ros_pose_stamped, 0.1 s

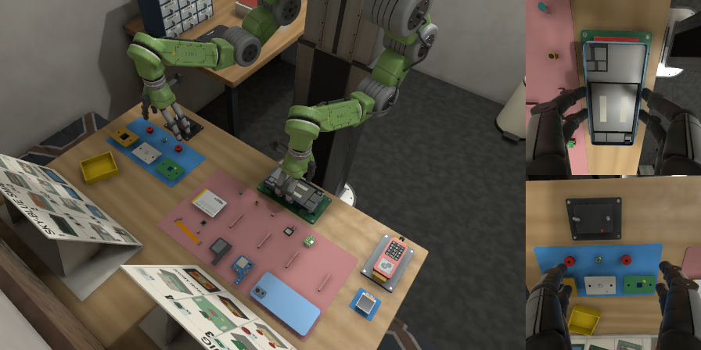R 424 -284 106, 0 0 -100, 0 100 0, 126, tips 18 -74 147, 18 74 147, -18 74 147, -18 -74 147. L 336 142 44, 0 0 -100, -100 0 0, 73, tips 18 45 146, 18 -44 147, -18 -44 147, -18 45 147. Base. Camera 894 444 889, -50 -37 -79, -61 79 1
right_pose: {position: {x: 0.4244, y: -0.2845, z: 0.1062}, orientation: {x: 0.000, y: -1.000, z: 0.000, w: 0.001}}
right_gripper: {position: 0.1261}
right_thumb: {thumb_x: 0.0184, thumb_y: -0.0738, thumb_z: 0.1467}
right_index: {index_x: 0.0184, index_y: 0.0737, index_z: 0.1467}
right_middle: {middle_x: -0.0184, middle_y: 0.0737, middle_z: 0.1467}
right_ring: {ring_x: -0.0184, ring_y: -0.0737, ring_z: 0.1467}
left_pose: {position: {x: 0.3363, y: 0.1423, z: 0.0437}, orientation: {x: 0.709, y: -0.705, z: 0.002, w: 0.001}}
left_gripper: {position: 0.0729}
left_thumb: {thumb_x: 0.0184, thumb_y: 0.0452, thumb_z: 0.1464}
left_index: {index_x: 0.0184, index_y: -0.0437, index_z: 0.1467}
left_middle: {middle_x: -0.0184, middle_y: -0.0440, middle_z: 0.1468}
left_ring: {ring_x: -0.0184, ring_y: 0.0449, ring_z: 0.1467}
base: {forward: 0.0000, left: 0.0000, turn_left: 0.000}

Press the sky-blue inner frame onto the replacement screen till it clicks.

right_pose: {position: {x: 0.4252, y: -0.2846, z: 0.1062}, orientation: {x: 0.000, y: -1.000, z: 0.000, w: 0.001}}
right_index: {index_x: 0.0184, index_y: 0.0736, index_z: 0.1467}
right_middle: {middle_x: -0.0184, middle_y: 0.0736, middle_z: 0.1467}
left_pose: {position: {x: 0.3345, y: 0.1428, z: 0.0352}, orientation: {x: 0.709, y: -0.706, z: 0.000, w: 0.001}}
left_gripper: {position: 0.0576}
left_thumb: {thumb_x: 0.0184, thumb_y: 0.0429, thumb_z: 0.1463}
left_index: {index_x: 0.0184, index_y: -0.0393, index_z: 0.1465}
left_middle: {middle_x: -0.0184, middle_y: -0.0404, middle_z: 0.1466}
left_ring: {ring_x: -0.0184, ring_y: 0.0407, ring_z: 0.1467}
base: {forward: -0.0001, left: 0.0000, turn_left: 0.000}
